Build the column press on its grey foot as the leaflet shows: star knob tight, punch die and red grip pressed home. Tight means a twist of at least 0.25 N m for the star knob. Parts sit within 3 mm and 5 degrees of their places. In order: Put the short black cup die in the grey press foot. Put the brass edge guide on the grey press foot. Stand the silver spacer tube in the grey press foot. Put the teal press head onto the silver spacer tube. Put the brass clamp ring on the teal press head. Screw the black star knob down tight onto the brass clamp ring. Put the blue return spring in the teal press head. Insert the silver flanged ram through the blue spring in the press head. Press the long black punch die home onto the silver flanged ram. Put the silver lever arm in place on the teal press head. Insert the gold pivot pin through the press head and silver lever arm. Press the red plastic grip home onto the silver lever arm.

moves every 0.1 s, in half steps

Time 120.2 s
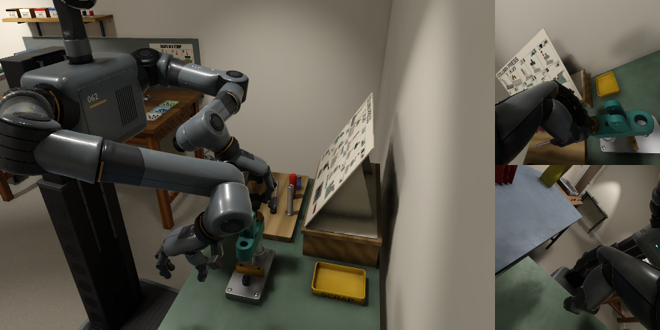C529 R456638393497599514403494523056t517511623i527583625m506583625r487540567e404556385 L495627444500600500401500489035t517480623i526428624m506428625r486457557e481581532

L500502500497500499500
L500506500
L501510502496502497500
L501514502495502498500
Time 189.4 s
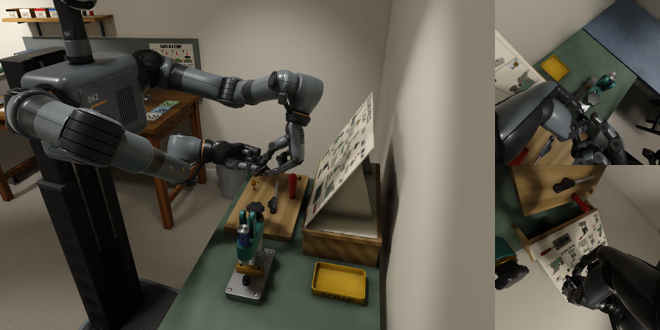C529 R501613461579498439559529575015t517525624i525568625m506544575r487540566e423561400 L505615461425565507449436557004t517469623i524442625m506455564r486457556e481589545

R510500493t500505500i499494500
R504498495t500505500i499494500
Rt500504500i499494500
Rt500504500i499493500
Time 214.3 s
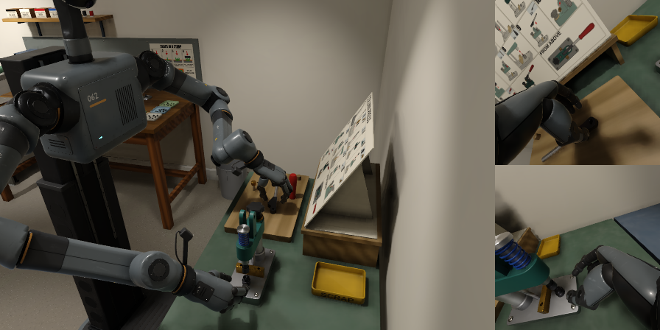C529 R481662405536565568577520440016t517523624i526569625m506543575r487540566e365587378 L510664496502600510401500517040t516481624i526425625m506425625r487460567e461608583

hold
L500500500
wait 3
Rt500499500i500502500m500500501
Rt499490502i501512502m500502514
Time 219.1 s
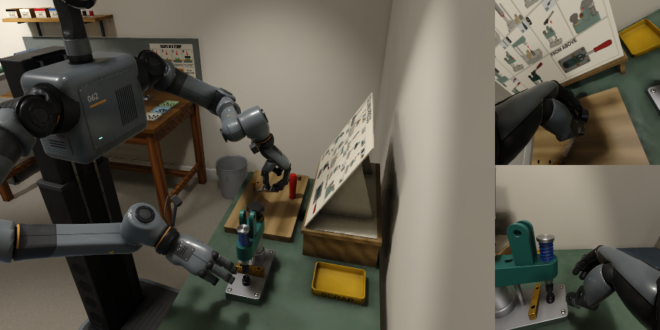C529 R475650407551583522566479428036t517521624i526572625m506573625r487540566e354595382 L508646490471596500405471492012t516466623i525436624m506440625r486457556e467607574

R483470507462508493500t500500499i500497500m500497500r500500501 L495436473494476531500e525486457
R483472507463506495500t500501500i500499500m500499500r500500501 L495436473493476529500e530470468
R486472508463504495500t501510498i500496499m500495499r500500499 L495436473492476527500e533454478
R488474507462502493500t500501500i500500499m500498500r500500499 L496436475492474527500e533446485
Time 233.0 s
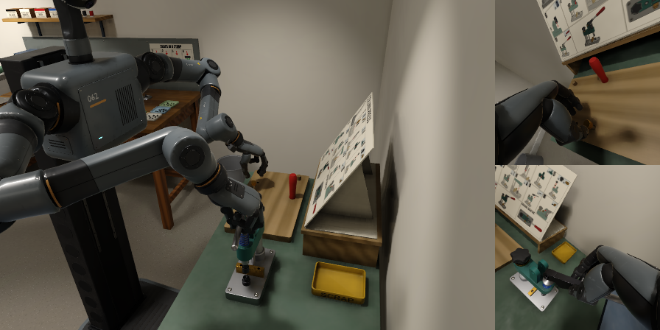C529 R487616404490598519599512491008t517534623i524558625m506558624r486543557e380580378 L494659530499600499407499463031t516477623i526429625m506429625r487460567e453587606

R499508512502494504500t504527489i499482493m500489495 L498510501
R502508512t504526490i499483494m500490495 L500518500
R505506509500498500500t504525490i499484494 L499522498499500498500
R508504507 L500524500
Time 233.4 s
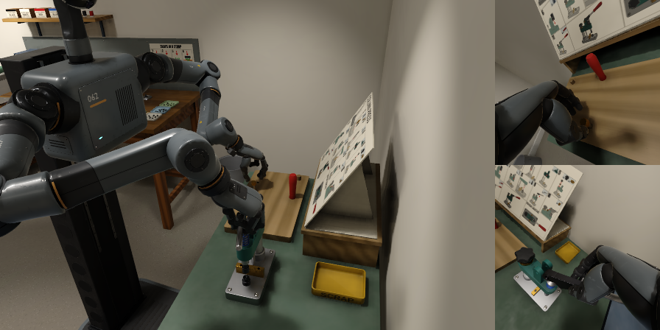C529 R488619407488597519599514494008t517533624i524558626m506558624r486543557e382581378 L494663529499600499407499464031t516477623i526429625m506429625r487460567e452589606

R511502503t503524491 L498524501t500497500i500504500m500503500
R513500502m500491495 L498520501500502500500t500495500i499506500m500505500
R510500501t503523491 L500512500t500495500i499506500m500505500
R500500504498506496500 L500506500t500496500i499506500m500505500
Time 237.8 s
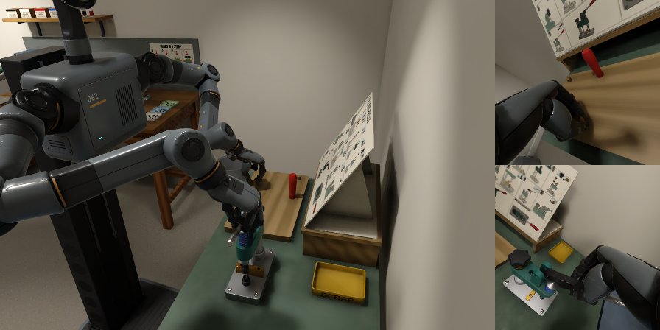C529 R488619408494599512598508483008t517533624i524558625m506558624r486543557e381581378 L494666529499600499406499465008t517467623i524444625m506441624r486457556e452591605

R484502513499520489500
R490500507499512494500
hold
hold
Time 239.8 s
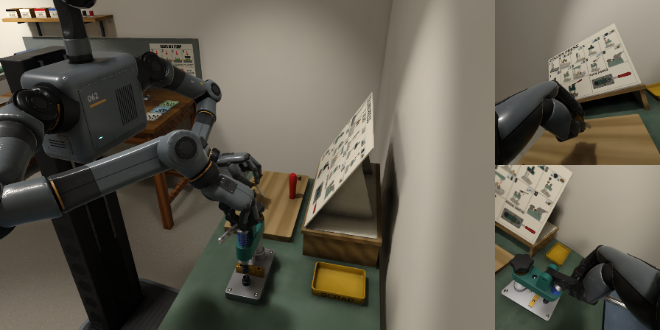C529 R487621413502599512596502472008t517533624i524558625m506557624r486543557e378583378 L492650500556578474417554484008t516467623i524444625m506441624r486457556e453606596

L451474426489514467500e502552449
L447466422491512466500e503554437
L443462419492508464500e503552426
L444458417494506463500e500552416
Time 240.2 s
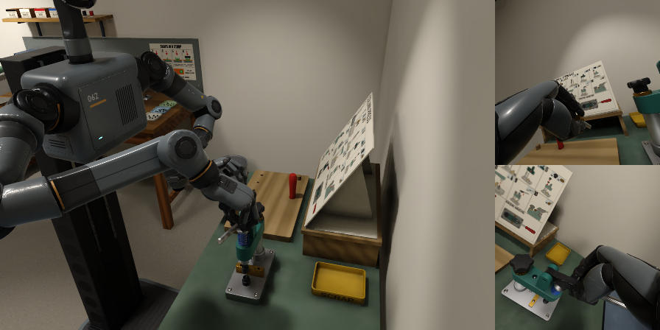C529 R487621413502599512596502472008t517533624i524558625m506557624r486543557e378584378 L481641482573559464434573486008t516467623i524444625m506441624r486457556e453617582

L446454416495504462500e484556415
L446456413498500462500e465560414
L450458411496498463500e451558413
L454460406496498463500e454546406
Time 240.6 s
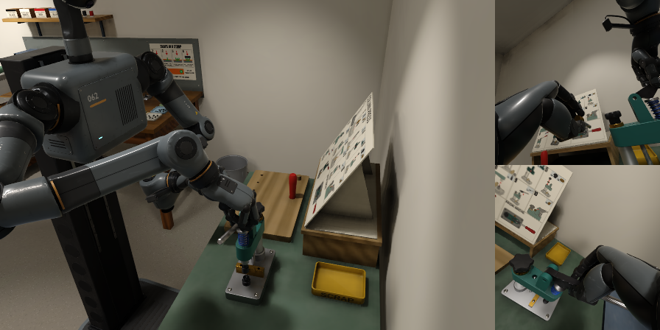C529 R487621413502599512596502472008t517533624i524558625m506558624r486543557e378583378 L472632466585538463454587484008t516467623i524444625m506441624r486457556e447630563

L460464404497496465500e470528398
L468470402497496465500e471516395
L477478401497496465500e475504395
L493492415497498470500
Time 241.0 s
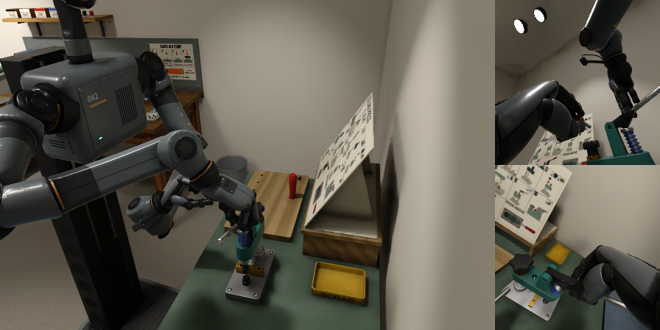C529 R487621413502599512596502472008t517533624i524558625m506557624r486543557e378584378 L465625442594510466483597480008t516467623i524444625m506441624r486457556e440634540

L508500434498498476500
L516506462499500485500
L516506483499502494500
L511504494
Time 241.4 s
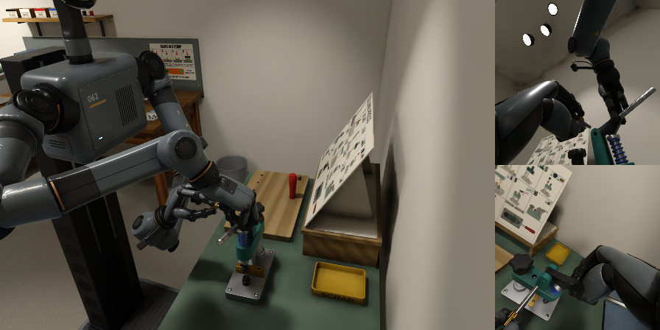C529 R487621413502599513596502472008t517533624i524558625m506557624r486543557e378584378 L468626434594500467493598479008t516467623i524444625m506441624r486457556e439631529

hold
hold
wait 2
L501502502
L503502501499500498500
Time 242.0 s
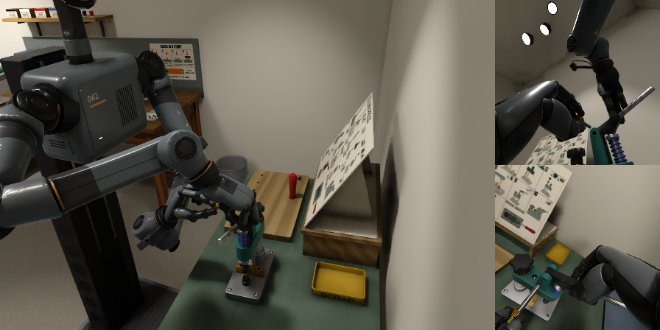C529 R487621413502599513596502472008t517533624i524558625m506557624r486543557e378584378 L468626434594500466492597479008t516467623i524444625m506441624r486457556e440631529

L504504500
L504506498499500498500
L505508497499500498500
L505508497497500499500
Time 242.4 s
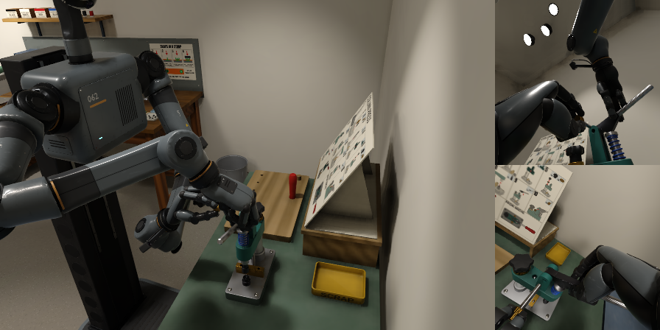C529 R487621413502599513596502472008t517533624i524558625m506557624r486543557e378584378 L469627434594499466493597479008t516467623i524444625m506441624r486457556e439631528

Ri499484493m500494497 L506508499497500499500
L508508498499500498500
L508504498499500498500
L508502498t504480493
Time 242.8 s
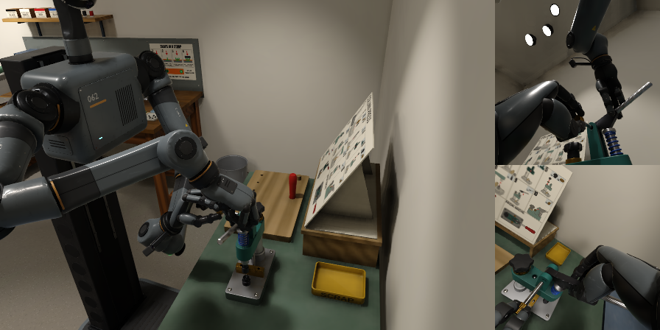C529 R487621413502599513596502472008t517533624i524558625m506558624r486543557e378584378 L471629433594497466495597477008t516467623i524444625m506441624r486457556e439631527

L510502497
L510500497
L510500497
L510500497
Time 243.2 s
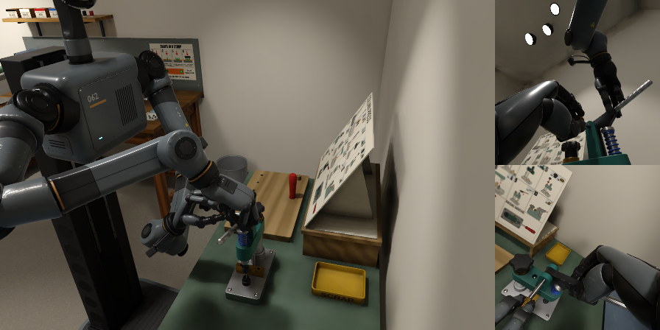C529 R487621413502599513596502472008t517533624i524558625m506558624r486543557e378584378 L473629432594497467495597477008t517467623i524444625m506441624r486457556e440630526

L510498497
L510498497
L510500497
L510500497
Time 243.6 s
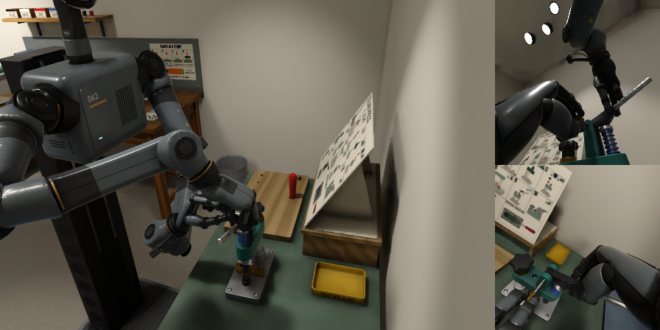C529 R487621413502599513596502472008t517533624i524558625m506557624r486543557e378584378 L475629432594497466494597477008t517467623i524444625m506441624r486457556e440630525

L510500497
L510498497
L512498498
L512500498
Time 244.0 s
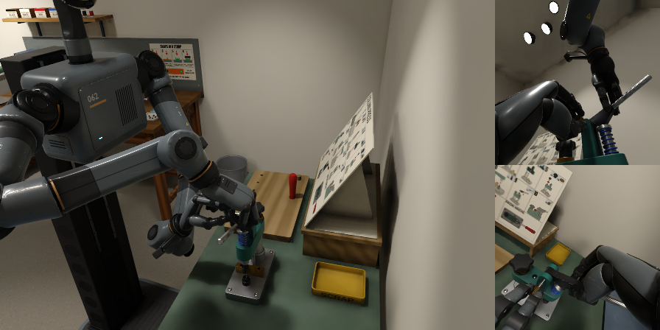C529 R487621413502599513596502472008t517533624i524558625m506557624r486543557e378584378 L478629431594497466495597477008t517467623i524444625m506441624r486457556e441629524

L510500497
L510500497
L510500497
L510498497
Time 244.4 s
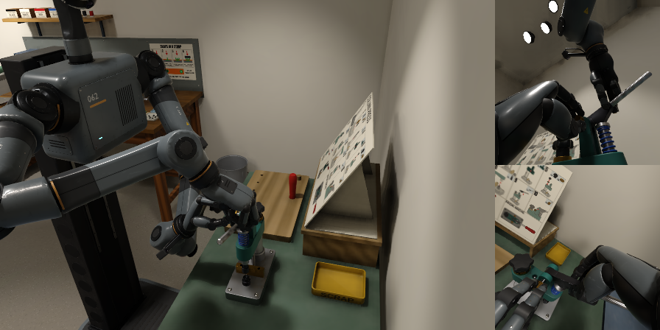C529 R487621413502599513596502472008t517533624i524558625m506557624r486543557e378584378 L480629430594497466494597477008t517467623i524444625m506441624r486457556e441628524

L510498497
L511500499
hold
L504498500
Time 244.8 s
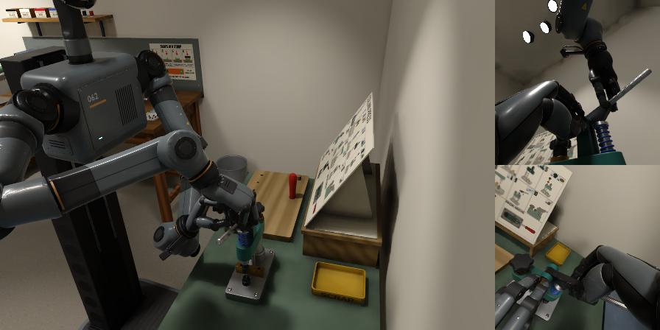C529 R486621413502599513596502472008t517533624i524558625m506557624r486543557e378584378 L482629429594497466495597477008t517467623i524444625m506441624r486457556e442628523

hold
hold
L500500500
hold
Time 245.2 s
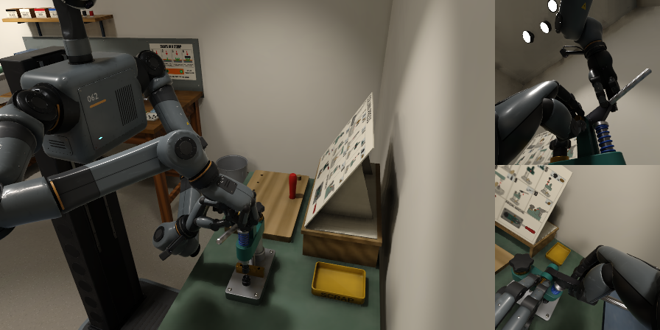C529 R486621413502599513596502472008t517533624i524558625m506557624r486543557e378584378 L482629429594497466494597477008t517467623i524444624m506441624r486457556e442628523

hold
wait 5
Rt504523491i499485494m500495498 Lt502481494
R500500500t502511497i499493498m500497499 Lt501491497i500504498m500505498
Rt500499500i500501500m500500499 L504500500t501500500i500499500m500500501
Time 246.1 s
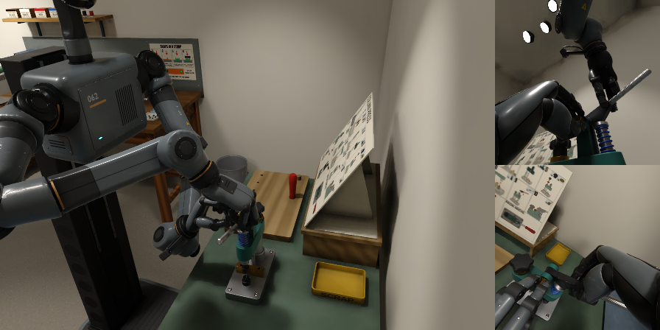C529 R487621413502599512596502472009t517533624i524558625m506558624r486543557e378584378 L482629429594497467495597477008t517468623i524444624m506441624r486457556e442628523

Rm500501500 Lt500501500m500499500
Rt500499500i500501500m500502500 Lt500501500i500498500m500498500
Rt500499500i500502500m500502500 Lt500502500i500498500m500498499
Rt500497500i500503500m500503500 L503500501t500503500i500497500m500497500
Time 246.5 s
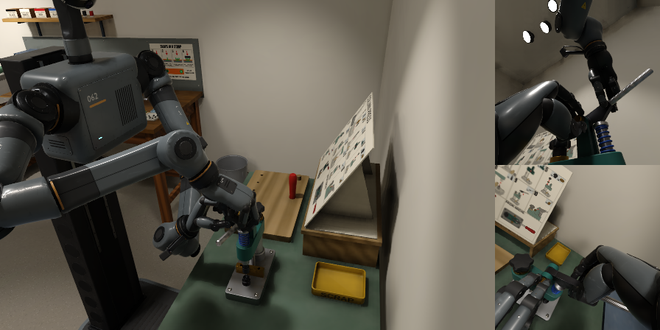C529 R486621413502599512596502472013t517530624i525560626m506560624r486543557e378584378 L482629429594497466494597477012t517469623i525442624m506439624r486457556e442628523

Rt500493499i501510499m500507500r500499504 Lt500509500i501488500m500492500r500501504
Rt500495499i501507499r500498506 L503500501t500510500i501489500r500503506
Rt500498499m500505500r500498507 Lt499510501i501493500r500503507
Rt500501500r500499505 Lt499507501i500498500r500501506
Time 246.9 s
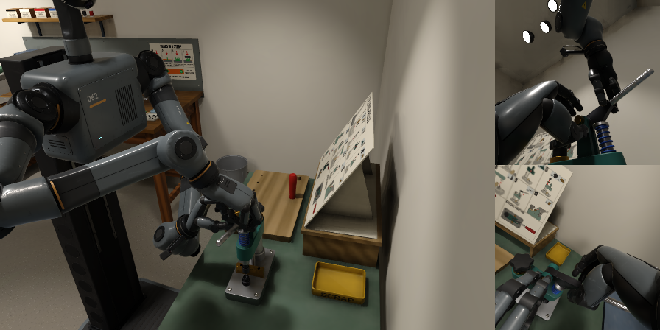C529 R486621413502599512596502472026t517525623i525568625m506567624r487541562e378584378 L482629429594497466494597477029t517477623i526431625m506431624r487460562e442628523

Rr500500504 Lr500500504
Rr500500503 Lr500499503
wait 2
Lt500501500
L500500500
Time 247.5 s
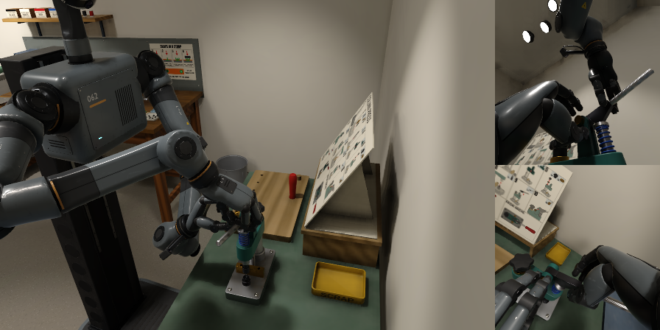C529 R486621413502599512596502472025t517526623i525568625m506567624r487540567e378584378 L482629429594498466494597477032t517480623i526431625m506431624r487459566e442628523

L498500501t500500501
hold
Lt500498500
Lt500498500
Lt500497499
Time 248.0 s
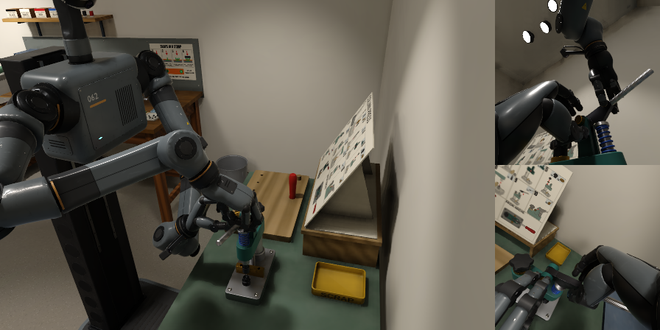C529 R486621413502599512596502472025t517526623i525568625m506567624r487540567e378584378 L482629430594497467494597477031t517479624i526431625m506431624r487459566e442628523

L498500501t500497500
R500492500 L490500503
R500482500 L480500506
R500468504500498500500 L467500511
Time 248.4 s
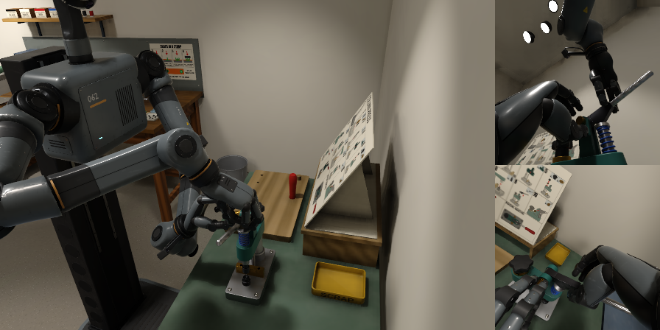C529 R487619412502599513596502472025t517526623i525568625m506567624r487540567e378583378 L480629430594497466494597477028t517476624i526431625m506431624r487459566e441629524

R505462513500494500500t500495500i500504500m500505500 L462500514
R513466536501490497500t500492500i501508500m500508500 L470500512
R524476562500484496500 L481500508
R532496585500480496500 L490500503
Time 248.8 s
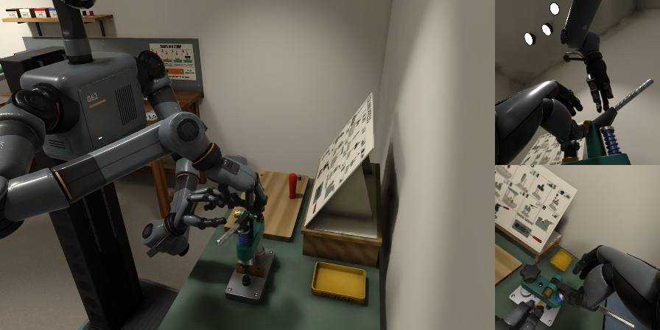C529 R489613420503599513598500479038t517520623i526575625m506574624r487540567e384582379 L473629432594497466494597477028t517476624i526431625m506431624r487459566e440630526

R537512598500478496500i500501500
R539520602498478496500
R540524604497478499500e572520536
R540526604497476499500e573514543
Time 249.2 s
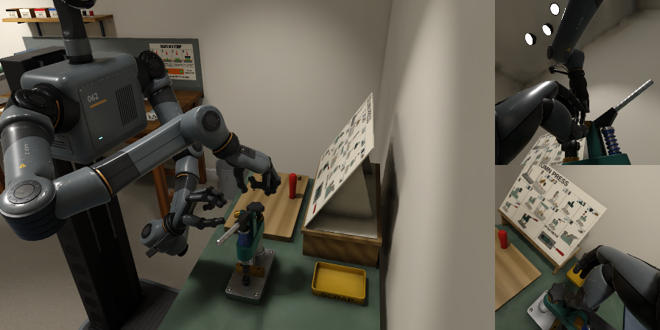C529 R497616439502599512600499494041t517518623i526576625m506575624r487540567e399588386 L473629432594497466494597477028t517476624i526431625m506431624r487459566e439630526

R541526603497476499500e571514548
R542526600497476499500e570512553
R543528602497476499500e568510559
R543528602497476499500e564508563
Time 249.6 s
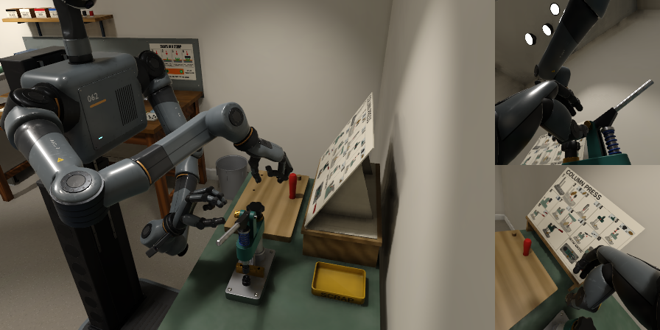C529 R506622461500600510599499512041t517518623i526576625m506575624r487540567e414590397 L473629432594497467495597477028t517476624i526431625m506431624r487459566e439630526

R541528603497474499500e561502567
R541526601497474499500
R542526600496476497500
R542528600496476497500
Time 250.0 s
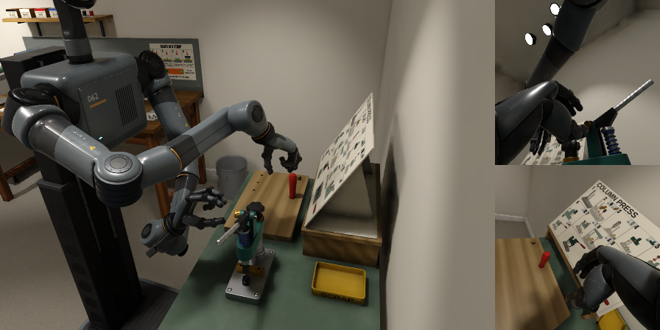C529 R516628485498600506594500533041t517518623i526576625m506575624r487540567e428590413 L473629432594497467495597477028t517476624i526431625m506431624r487459566e439630526

R543530602495474496500
R541532598495474496500
R538538591497474495500
R530544577497478495500
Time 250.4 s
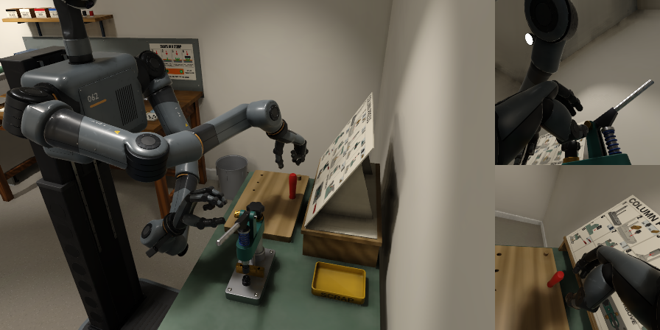C529 R525636506498600502586500551041t517518623i526576625m506575624r487540567e436588434 L473629433594497467495597477028t517476624i526431625m506431624r487459566e439630526

R523544556497482495500e512494573
R513534529498490496500e508492544
R506522511499496498500e503494519
R503512501e499494503
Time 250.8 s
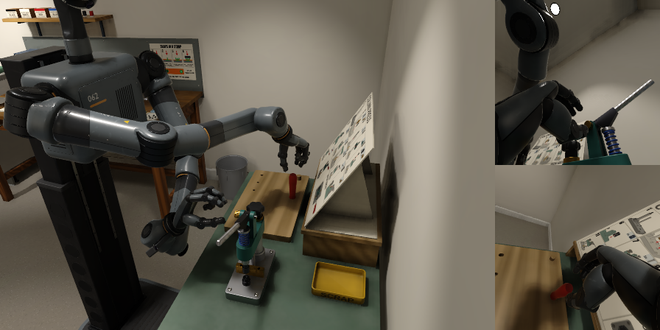C529 R528643515500600499581501558041t517518623i526576625m506575624r487540567e438587446 L473629433594497466494597477028t517476624i526431625m506431624r487459566e439630526

Re502494499
R502500499502500499500
hold
hold
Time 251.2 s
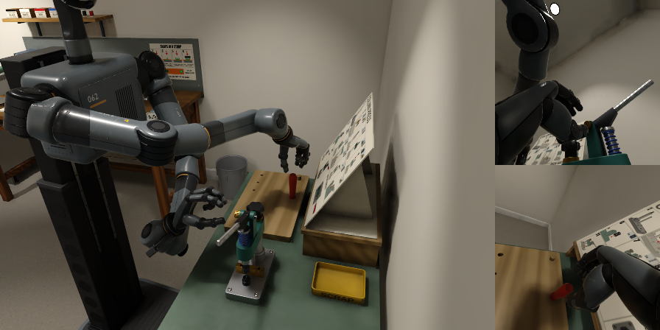C529 R529644515500600500581500559041t517518623i526576625m506575624r487540567e438586445 L473629432594497466494597477028t517476624i526431625m506431624r487459566e439631526

R500504500
R500508500e504492503
R498516501e505492504
R500522500e504494507
